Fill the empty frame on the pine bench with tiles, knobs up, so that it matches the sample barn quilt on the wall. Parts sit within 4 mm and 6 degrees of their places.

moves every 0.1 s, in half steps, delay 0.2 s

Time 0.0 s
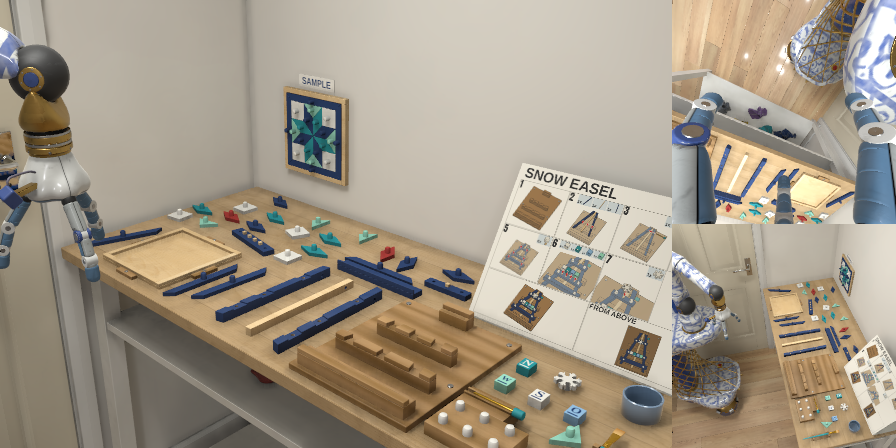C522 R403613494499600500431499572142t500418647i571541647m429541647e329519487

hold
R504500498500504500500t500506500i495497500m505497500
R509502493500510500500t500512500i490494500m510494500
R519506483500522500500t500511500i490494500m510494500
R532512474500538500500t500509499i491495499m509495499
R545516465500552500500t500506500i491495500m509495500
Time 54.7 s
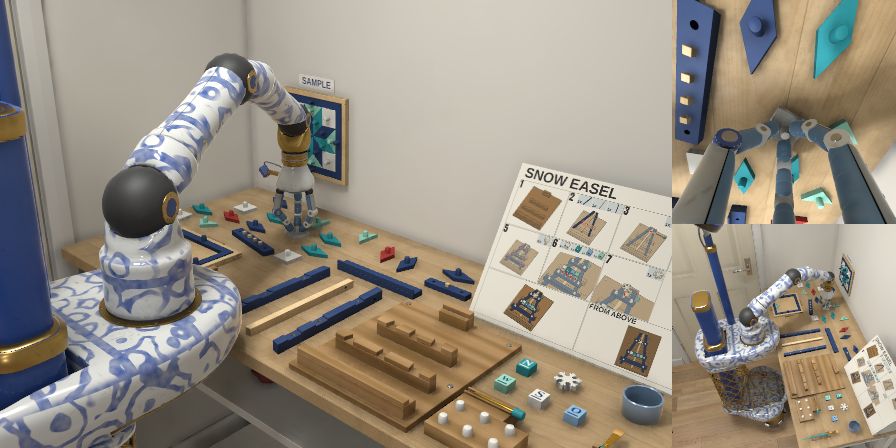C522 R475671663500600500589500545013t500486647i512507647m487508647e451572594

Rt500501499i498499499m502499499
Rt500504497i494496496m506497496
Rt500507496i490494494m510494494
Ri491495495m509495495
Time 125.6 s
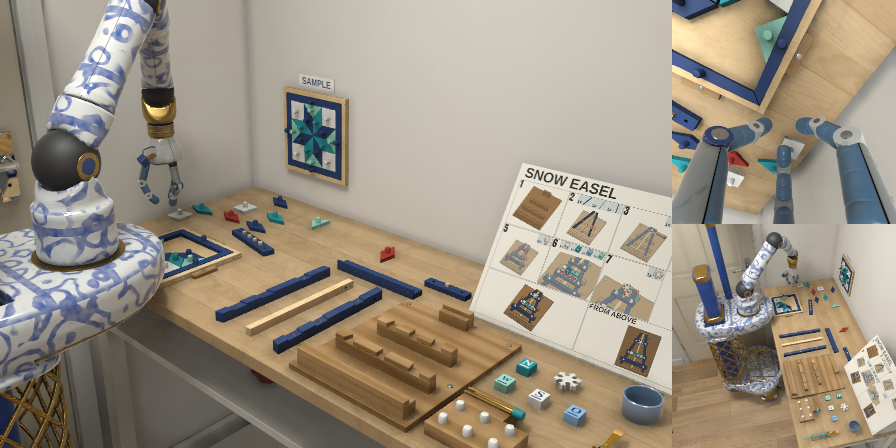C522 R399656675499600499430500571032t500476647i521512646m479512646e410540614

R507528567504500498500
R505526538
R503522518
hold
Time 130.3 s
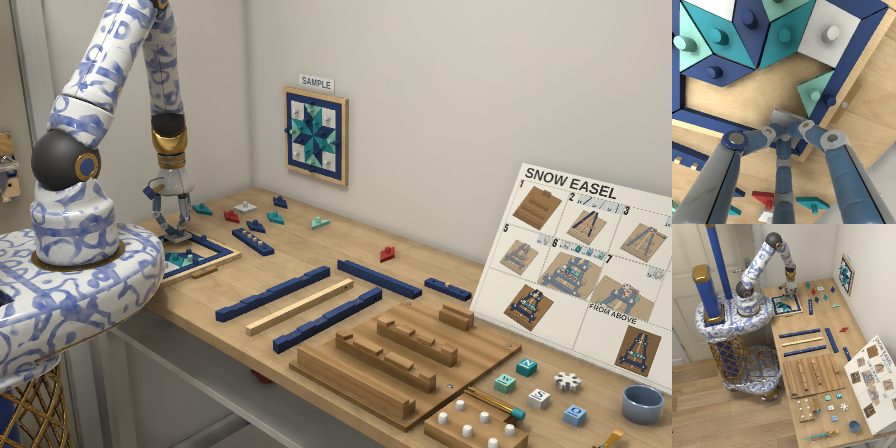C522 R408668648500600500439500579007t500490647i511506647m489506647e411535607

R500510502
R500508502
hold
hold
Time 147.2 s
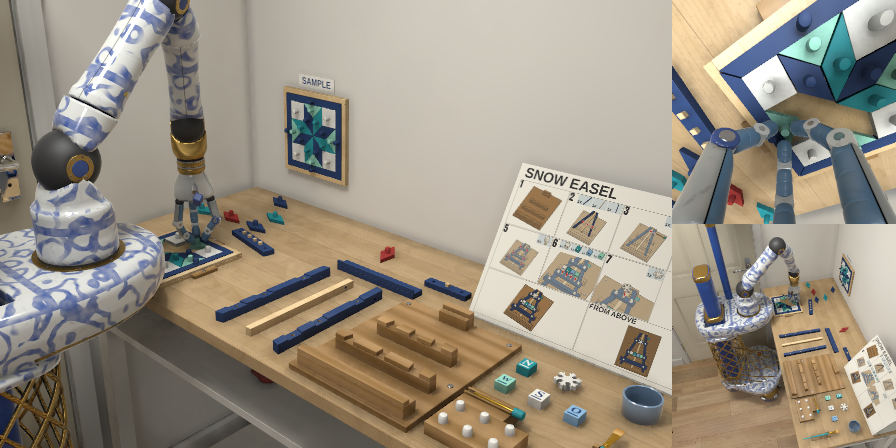C522 R420667642501600500403501523022t500481646i517509646m484510646e422535599

R559454598506502494500
R566470615506502494500
R568482617507502492500
R570490617509504493500
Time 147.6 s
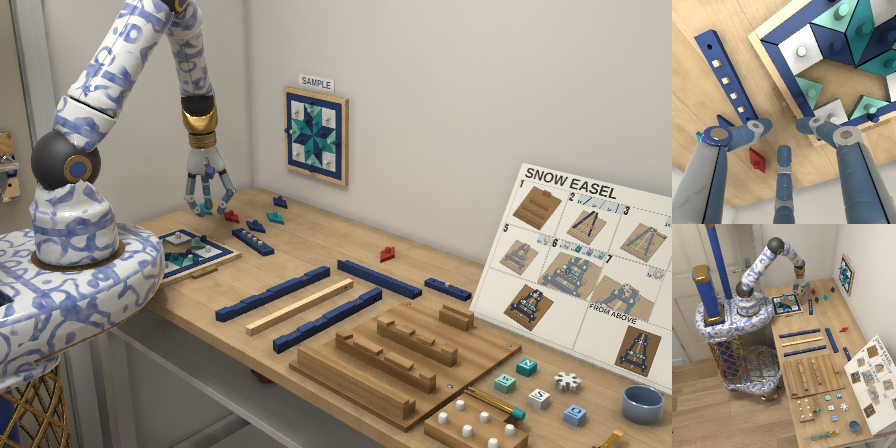C522 R430655659504600503403503525032t500476646i521512646m479512647e424537600

R570496617509504493500
R570502617509502491500
R568510617509502491500
R564516613509502491500
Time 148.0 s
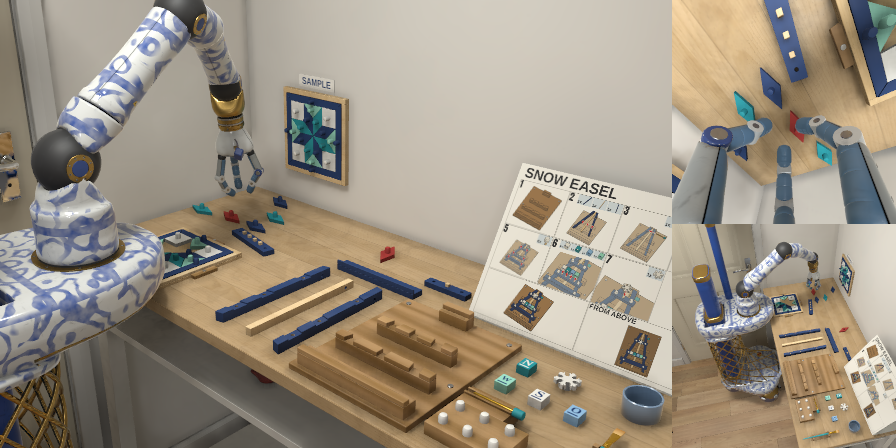C522 R444653684508599507404506527032t500476646i521512646m479512647e429550612

R563522603509504493500
R550528584507502492500
R538534563507502492500
R521532540
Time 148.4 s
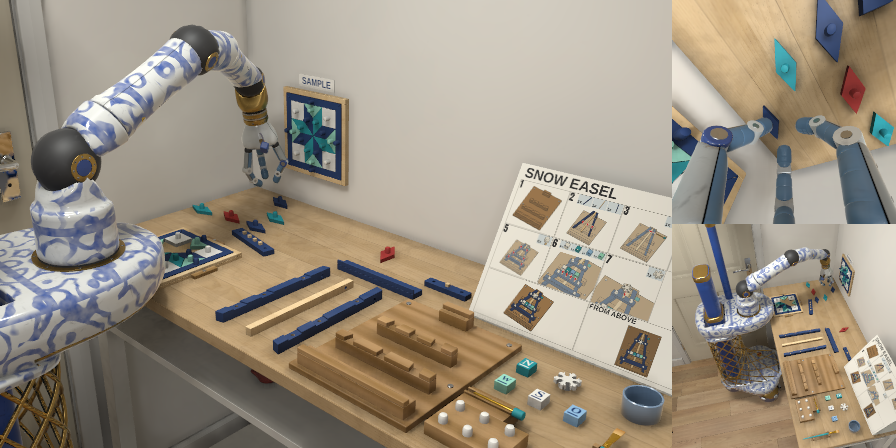C522 R457656706512599511405508529032t500476646i521512646m479512647e429571626

R511526519
R506514506
hold
hold
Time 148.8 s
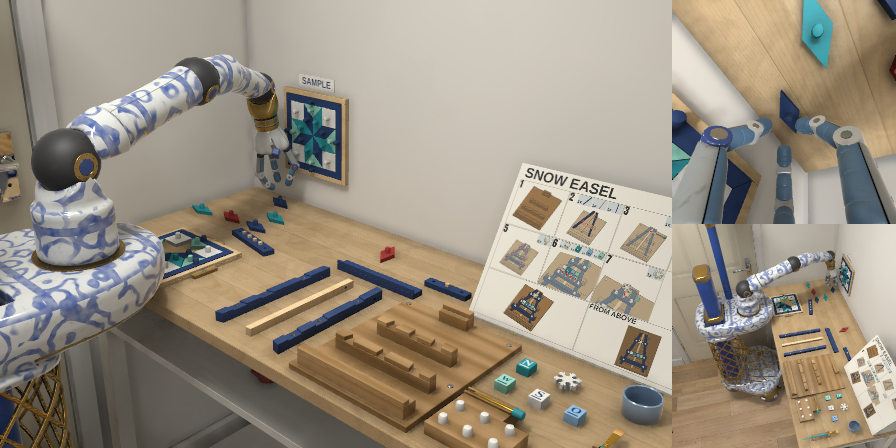C522 R461662713515598513405510530032t500476646i521512646m479512647e428581630

hold
R498516502t500505500i496498500m504497500
R498532502500498500500
R498538502t500505500m504497500
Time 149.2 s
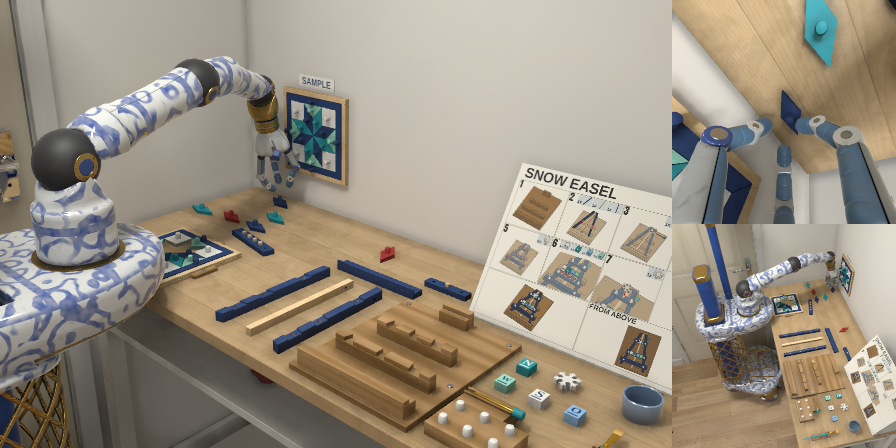C522 R461662713515598514405510530032t500476646i521512646m479512647e428581630

R498534500t500505500i496498500m504498500
R498526500t500505500i496498500m504498500
R500516500t500505500i496498500m505498500
Rt500505500i496498500m505497500
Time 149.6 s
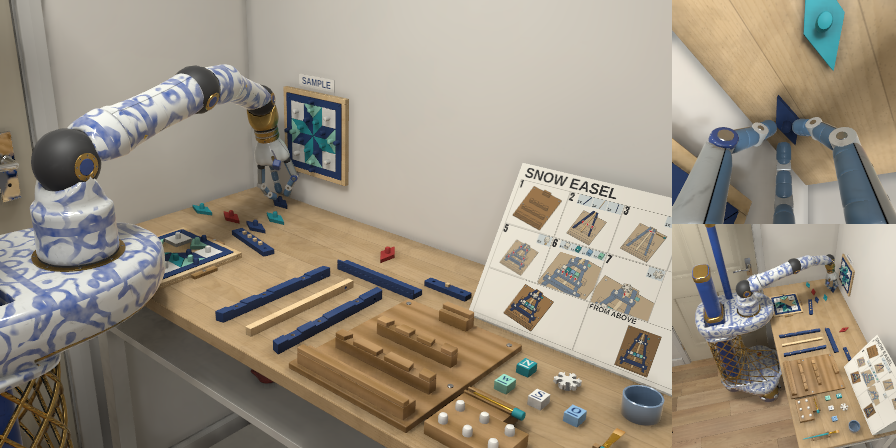C522 R461669714515598514405510529021t500482646i517510646m484509647e428585631

R500502500t500505500i496498500m505497500
Rt500505500i496498500m505497500
Rt500499500i496498500m500500499
Rt500503499i498499499m504497498
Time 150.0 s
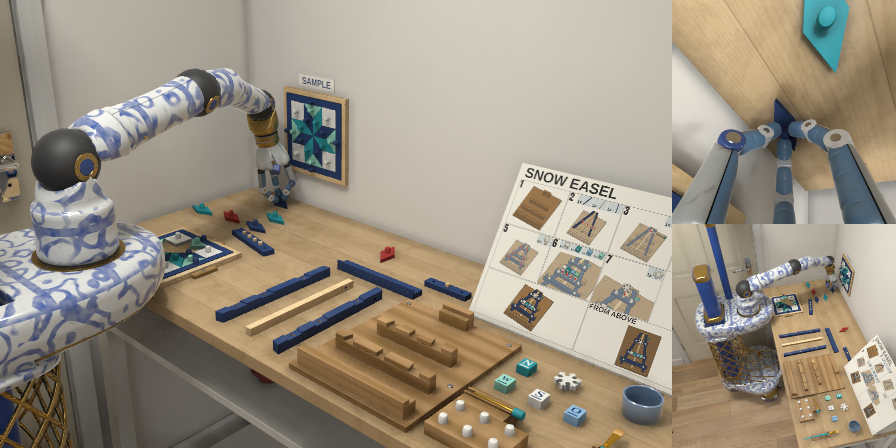C522 R461671714515598514405510529010t500488647i512507646m488507647e428586631

Rt500507496i494496496m508495495
Rt500509496i493496496m510494495
Rt500506497i495497497m507496496
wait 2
R500486500
R500468498
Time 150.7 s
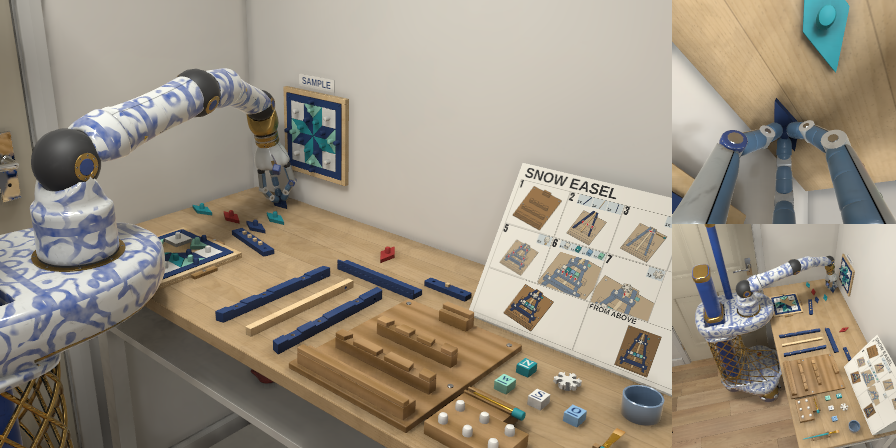C522 R461671714515598514405510529008t500489647i511506646m489506647e428586631

R496444494502502500500
R489428485502506500500
R467428456500516500500
R445442422498528500500t500506497i494496496m507495496
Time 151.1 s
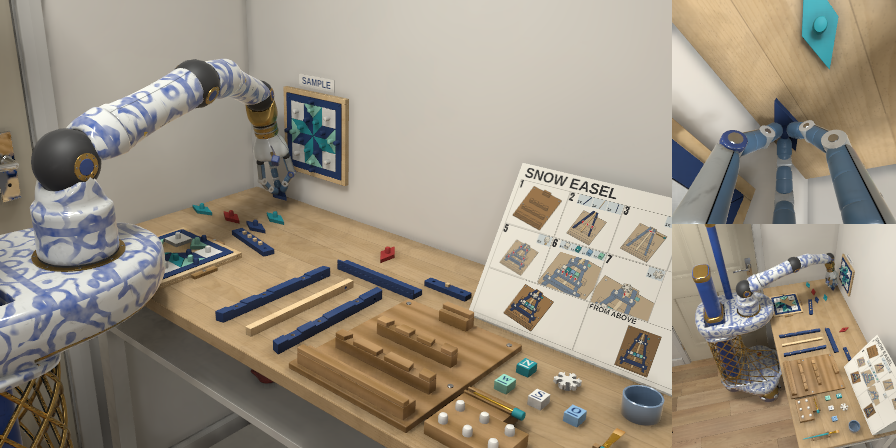C522 R460663713515598514405510530008t500489647i511506646m490506647e428581630

R431458397498536500500t500507497i493496496m508494496e478370436
R424472386498540502500i492496496e464384437
R420482382498542504500e452400444
R418490382498544502500m509494495e443414450
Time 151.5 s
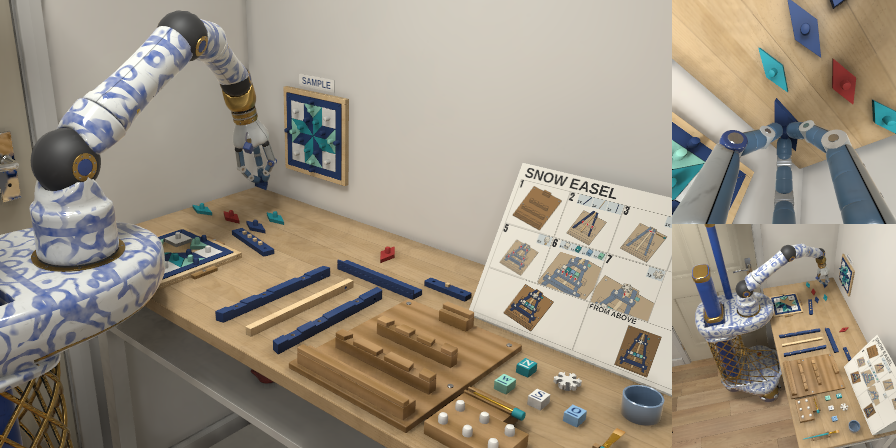C522 R449652696519598511413511549007t500489647i511506646m490506647e425556620

R420498384498544502500i493495496
R420504384498542502500
R420512384496542504500
R420518384496542504500
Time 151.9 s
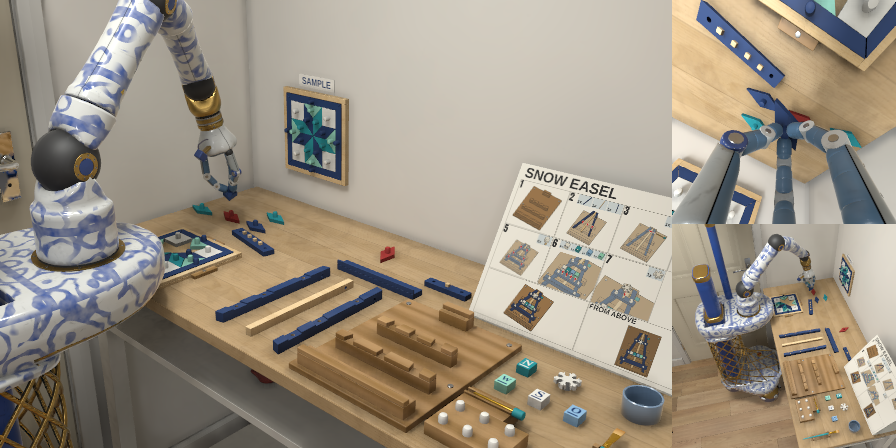C522 R433651671521598506432510573007t500490647i511506646m490506647e414537608

R425528391498540502500
R433538401498536502500
R449550426498528502500
R469556454496518502500
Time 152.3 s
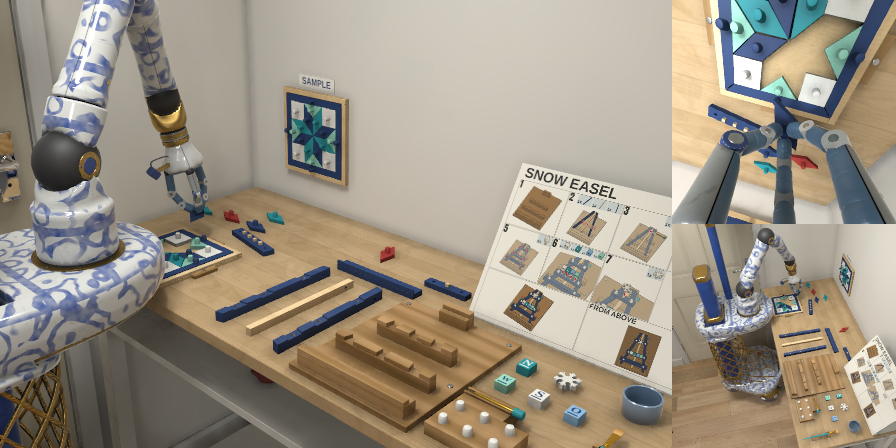C522 R416656645521598499458510590007t500489647i511506646m490506647e400527601

R483546479
R495532492t500506497i494497497m507495496
R498516498500500500500i495497497m506495496
Rt500505498i495497498m506496497
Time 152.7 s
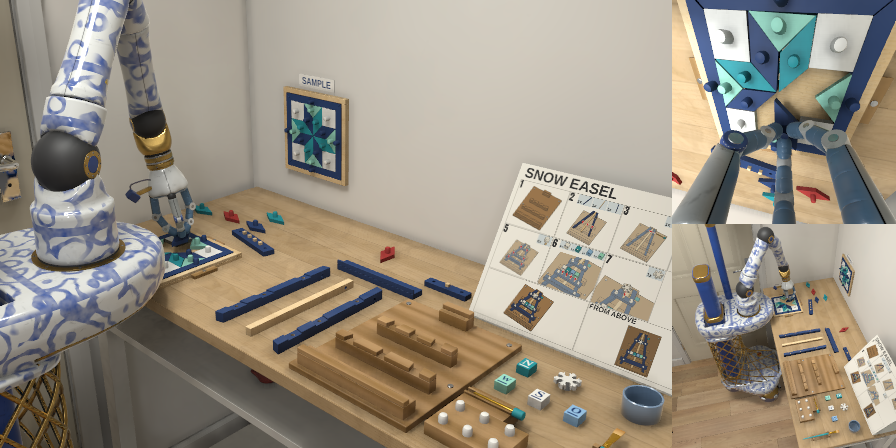C522 R412666639520598496465511593007t500489647i511506646m490506647e398531607

hold
hold
R502500500500502498500
R502502502500504494500
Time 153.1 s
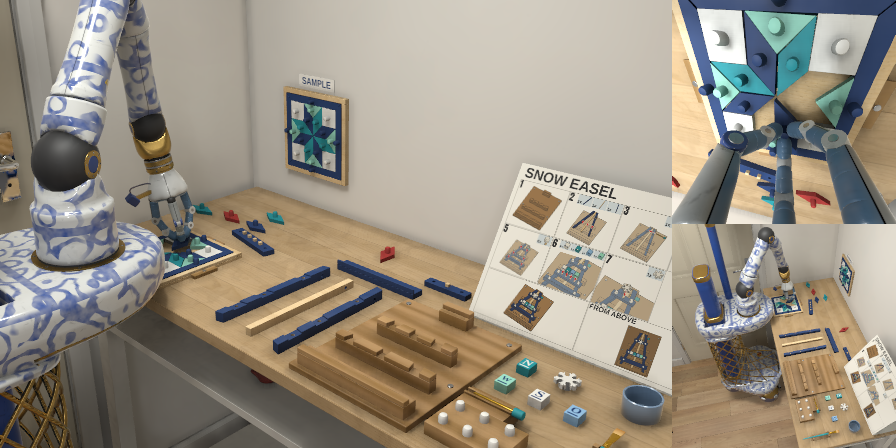C522 R412666639520598496466511593008t500489647i511506646m490506647e397531607

R502504502500504494500
R502506500500504496500
R502510498500502498500
R500512500
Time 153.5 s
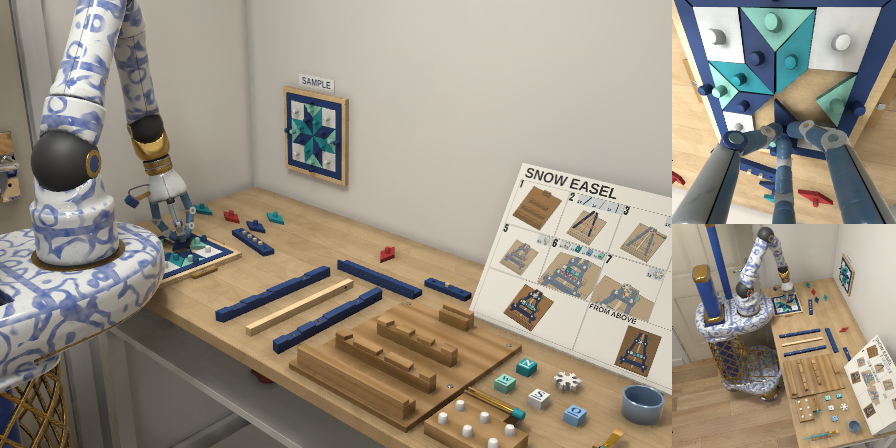C522 R412667639523597496469512594008t500489647i511506647m490506647e395532609

R500510502
R500506500
hold
hold
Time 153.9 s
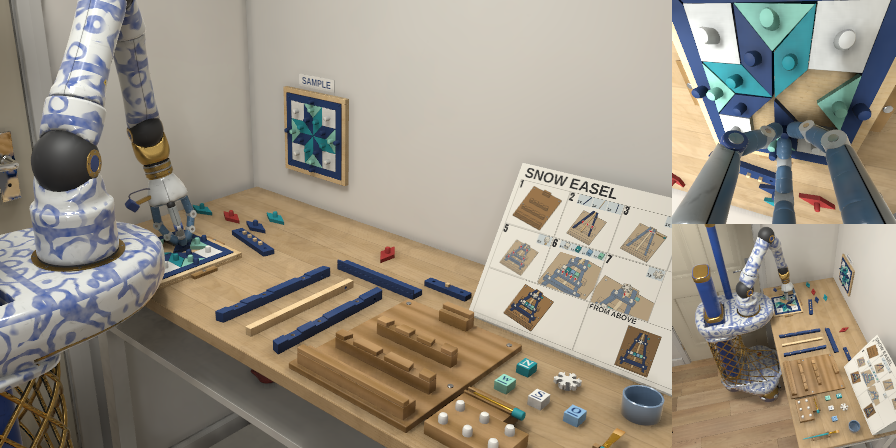C522 R412669639524597496469512594008t500489647i511506646m489506647e395533611

Rt500506496i493496496m507495496
Rt500505497i494497497m506495497
R500502500t500502499i498499499m502498499
Rt500500501i501500500m500501500
R500502500t500499500i501501500m499501500
Rt500498500i502501500m498501500
Rt500497500i503502501m498501500
R502500500t500494500i506503501m496503500
R502488500t500490500i512507501m492505500
R502474502t500491500i515508501
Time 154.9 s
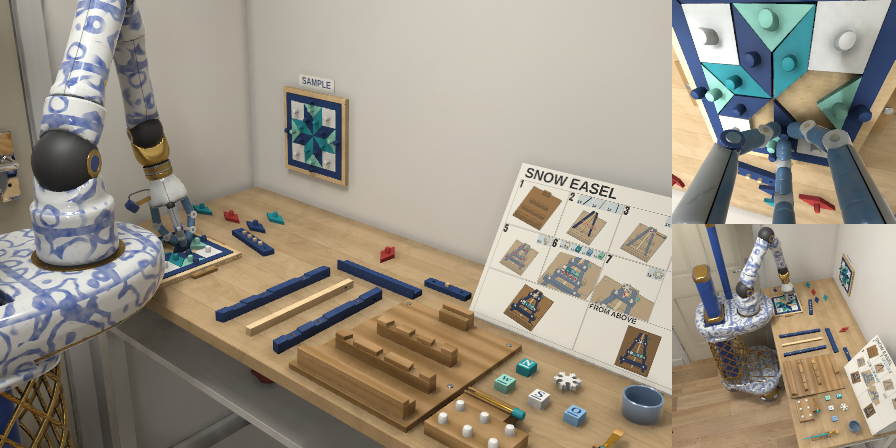C522 R412669639524597496469512594012t500487647i511507646m487507647e394533611

R515454515500492502500t500495499i508505500m495502499
R536442533500480504500i501500500
R564446555499466508500i497498500
R585458576499456512500
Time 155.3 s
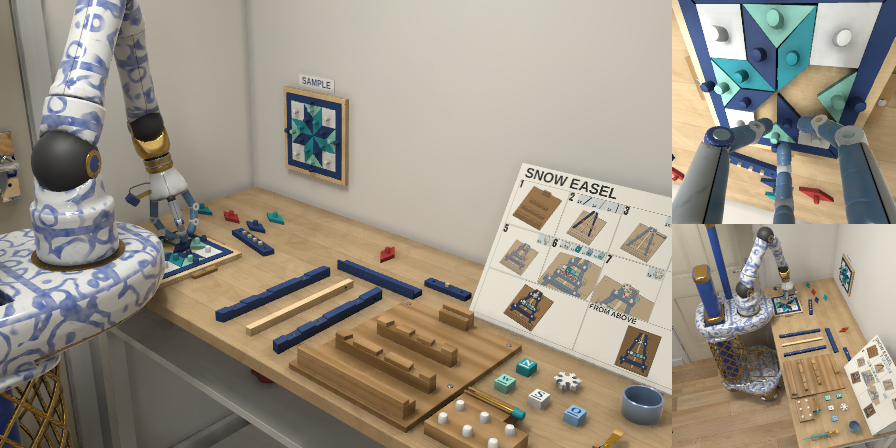C522 R413664640523597496467512593033t500477647i524514647m480512647e396530607

R596474589499450514500
R600486591499446514500
R602496591499444514500
R600504591497446512500
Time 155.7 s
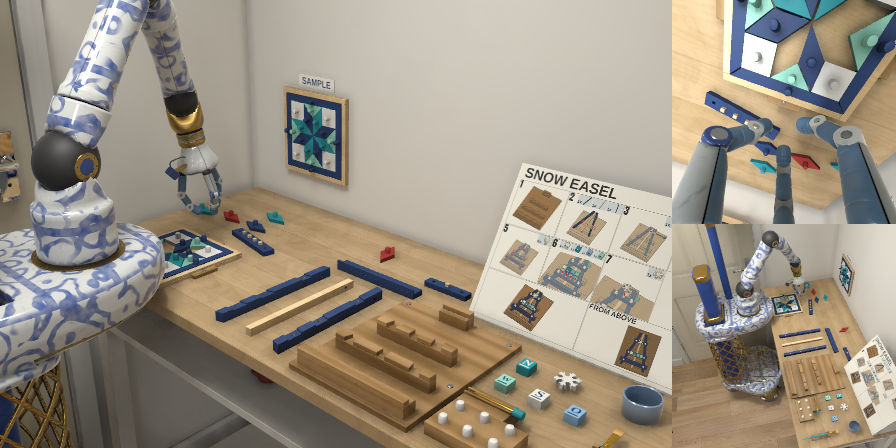C522 R431655658514599501437508577032t500476646i521512647m479512646e416534603

R596512587497448510500
R586520582495452510500
R572526565495460508500
R555532550498470504500
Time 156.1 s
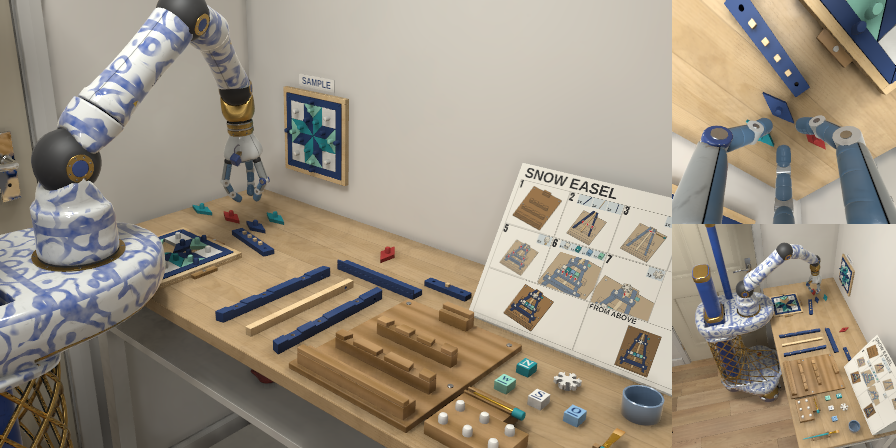C522 R450656677504600502412503547032t500476646i521512647m479512646e434553610

R532530532500482502500
R515526517500490500500
R504516506
hold
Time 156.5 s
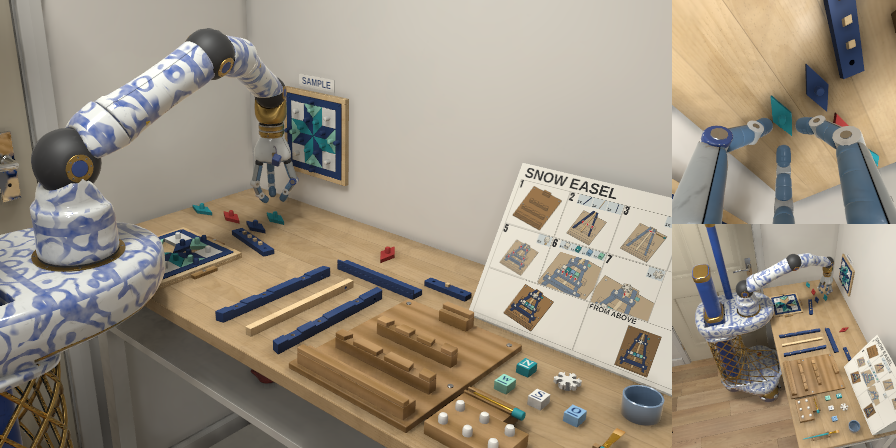C522 R460662686499600499405499530032t500476646i521512647m479512646e439567615

hold
hold
R498516500t500501500i498499500m502500500
R496530500500500498500t500504500i496498500m504498500
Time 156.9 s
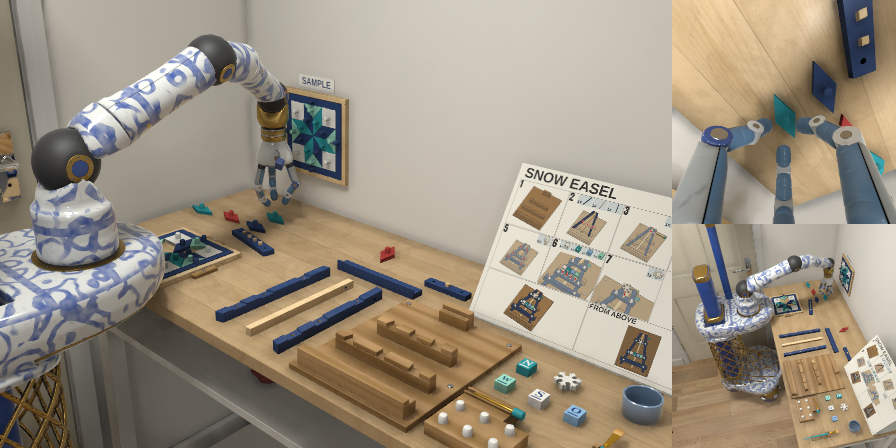C522 R460663686499600500404500529032t500476646i521512647m479512646e439567616

R496536500i496498500
R498532500t500504500i496498500m504498500
R500524500t500504500i496498500m504498500
R500516500t500504500i496498500m504498500
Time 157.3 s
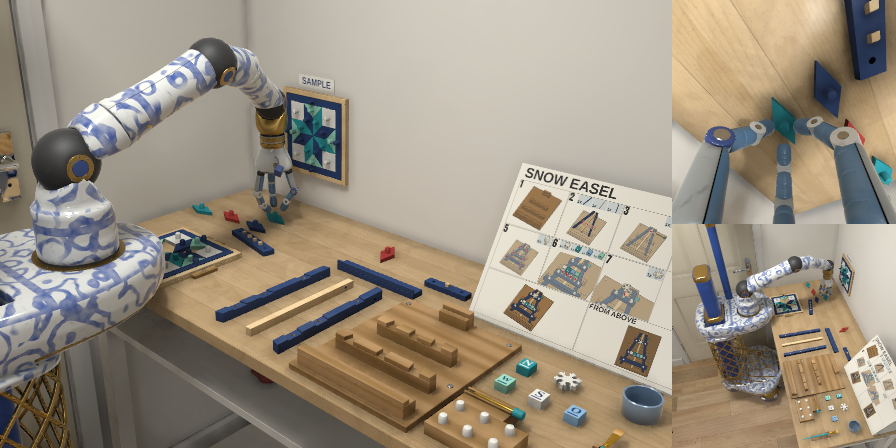C522 R460669686500600500404500529024t500480646i518510647m482510646e439570617

Rt500504500i496498500m504498500
Rt500504500i496497500m504498500
Rt500504500i496498500m504497500
Rt500504500i496497500m504497500
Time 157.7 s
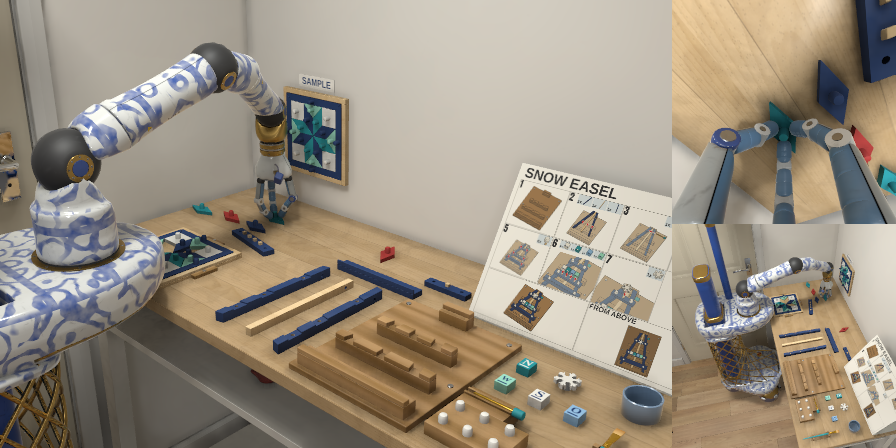C522 R460671686500600500404500529014t500485646i513508647m487508647e439571617

Rt500499500i495498500m500500499
Rt500501499i498499498m503498498
Rt500505497i494497496m507496496
Rt500507497i494497496m509495496
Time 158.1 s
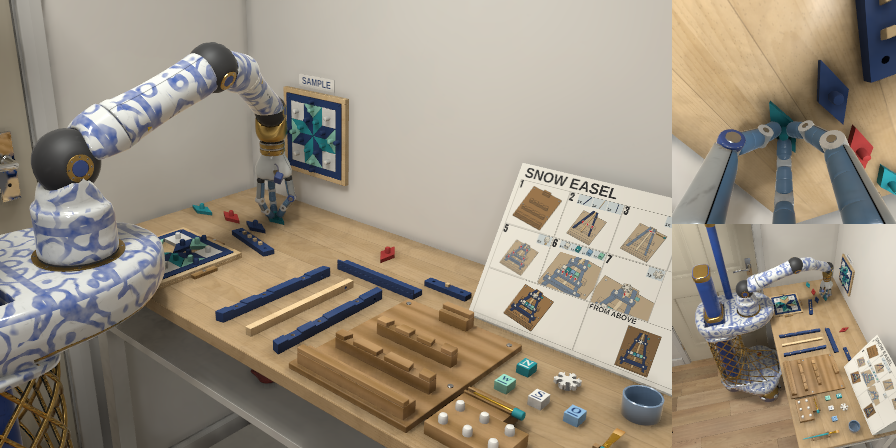C522 R460671686500600500404500529010t500486647i510506647m488507647e439571617

Rt500505498i496498498m506496497
hold
hold
R500486500
R500468500
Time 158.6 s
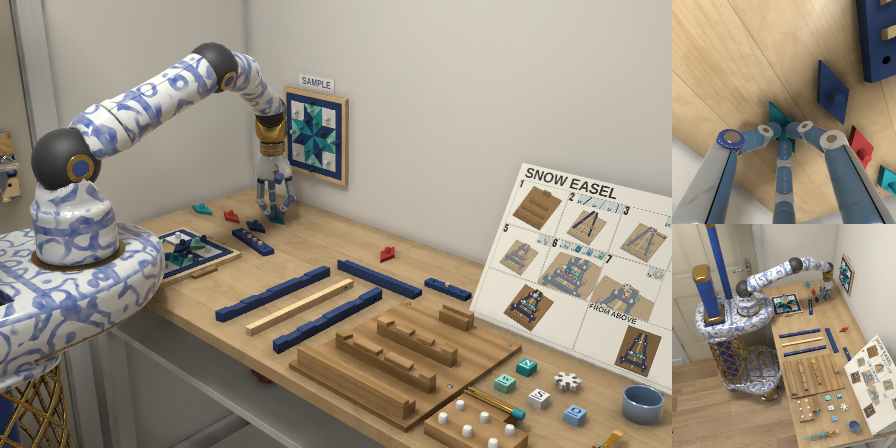C522 R460672686500600500404500529008t500487646i510505646m489507646e439571617

R494446496
R485432487500502500500i495497497
R456432465500506500500t500505498m506495497
R426444441500508502500t500506497i494496496m507495496
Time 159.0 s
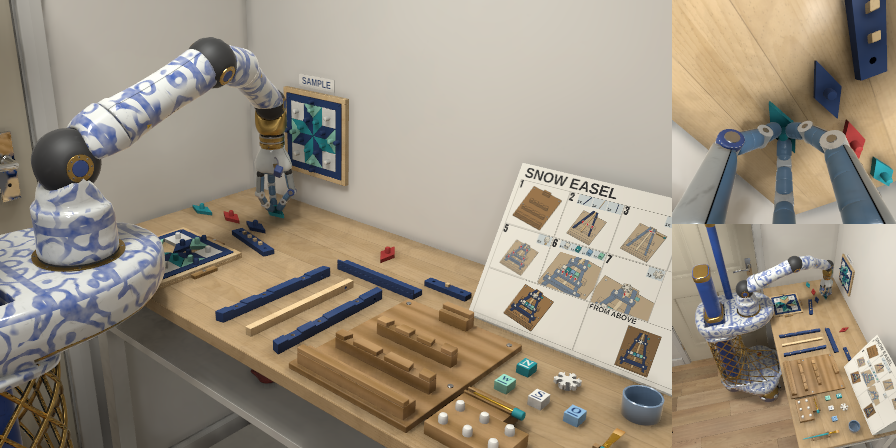C522 R459664686501600500404501529008t500487646i510505646m489507646e438564615

R405460423500510502500i493496496m508494495
R398474415498512502500m508494496
R392486412498512502500e453424451
R390496412498512502500
